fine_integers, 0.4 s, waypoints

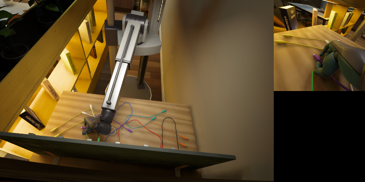R 659 -371 0, 13 -44 -89, -96 -28 0, 9, tips 17 28 105, 17 67 106, 6 37 87, -8 31 78, -18 32 70. Base. Camera 1011 -160 899, -57 15 -81, 12 99 9
65915,-37119,7,22471,-16809,5519,870,1660,2835,10498,1737,6746,10629,642,3664,8704,-825,3131,7798,-1801,3210,7020,0,0,0

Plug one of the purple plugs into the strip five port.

65641,-37896,-231,21580,-17904,5089,694,1681,3034,10391,1738,6742,10520,633,3654,8701,-830,3135,7767,-1761,3207,7107,-43,42,18
